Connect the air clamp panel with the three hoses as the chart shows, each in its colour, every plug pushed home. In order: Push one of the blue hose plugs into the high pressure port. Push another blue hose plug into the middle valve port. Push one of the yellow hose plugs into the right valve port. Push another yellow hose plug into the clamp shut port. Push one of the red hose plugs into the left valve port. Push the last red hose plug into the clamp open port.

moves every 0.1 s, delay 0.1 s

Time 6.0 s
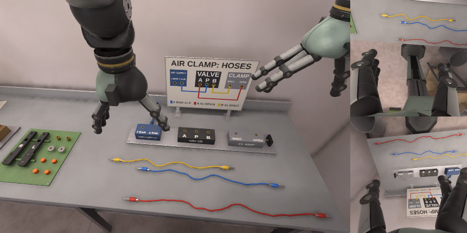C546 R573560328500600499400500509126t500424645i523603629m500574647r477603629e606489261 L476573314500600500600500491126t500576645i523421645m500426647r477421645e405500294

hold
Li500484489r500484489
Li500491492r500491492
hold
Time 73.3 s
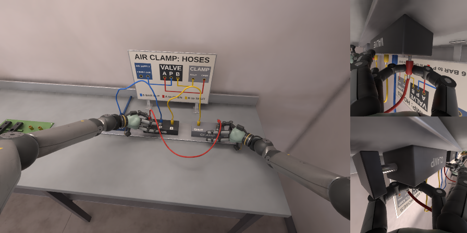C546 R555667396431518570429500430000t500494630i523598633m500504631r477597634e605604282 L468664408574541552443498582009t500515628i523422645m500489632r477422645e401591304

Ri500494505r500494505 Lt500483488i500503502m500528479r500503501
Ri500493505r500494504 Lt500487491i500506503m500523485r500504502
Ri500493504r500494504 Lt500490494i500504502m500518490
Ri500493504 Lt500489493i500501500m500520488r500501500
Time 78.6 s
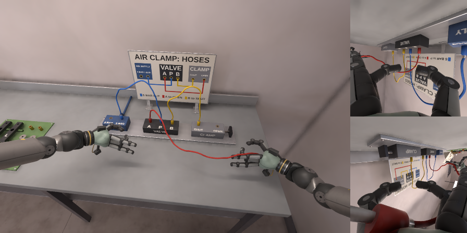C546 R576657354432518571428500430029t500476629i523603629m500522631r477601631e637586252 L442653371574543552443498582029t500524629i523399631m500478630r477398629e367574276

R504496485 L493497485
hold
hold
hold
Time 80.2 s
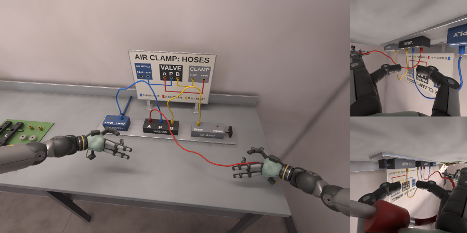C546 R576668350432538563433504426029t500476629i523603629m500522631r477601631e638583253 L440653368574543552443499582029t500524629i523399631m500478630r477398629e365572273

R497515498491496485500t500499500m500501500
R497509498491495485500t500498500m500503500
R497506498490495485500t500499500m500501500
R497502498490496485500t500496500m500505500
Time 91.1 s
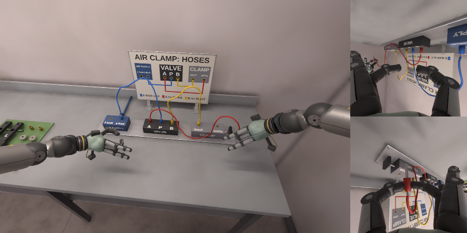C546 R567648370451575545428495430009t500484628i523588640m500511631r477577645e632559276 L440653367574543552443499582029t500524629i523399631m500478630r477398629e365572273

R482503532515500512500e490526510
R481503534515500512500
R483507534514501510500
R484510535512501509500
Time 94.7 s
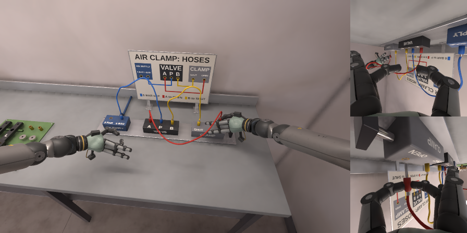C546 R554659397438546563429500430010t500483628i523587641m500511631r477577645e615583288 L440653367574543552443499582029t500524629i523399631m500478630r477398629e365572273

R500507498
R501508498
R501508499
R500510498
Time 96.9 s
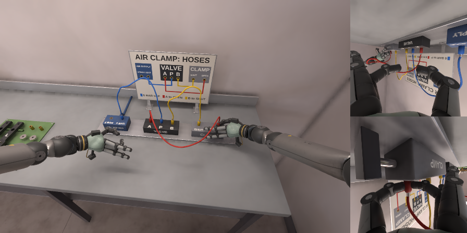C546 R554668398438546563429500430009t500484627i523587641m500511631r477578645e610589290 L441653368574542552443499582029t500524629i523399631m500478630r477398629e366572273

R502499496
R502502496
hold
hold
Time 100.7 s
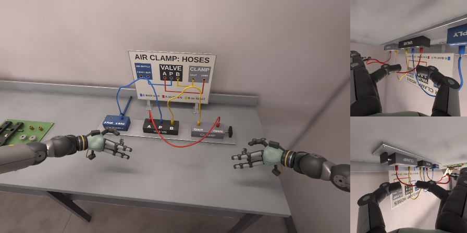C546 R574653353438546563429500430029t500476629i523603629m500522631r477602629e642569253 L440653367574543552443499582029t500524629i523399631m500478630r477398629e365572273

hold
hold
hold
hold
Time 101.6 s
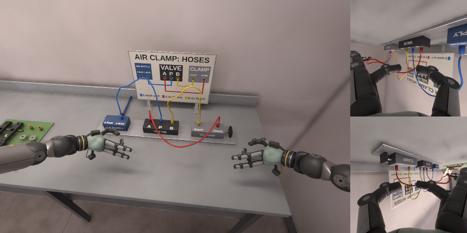C546 R574653353438546563429500430029t500476629i523603629m500522631r477602629e642569253 L440653367574543552443499582029t500524629i523399631m500478630r477398629e365572273

done
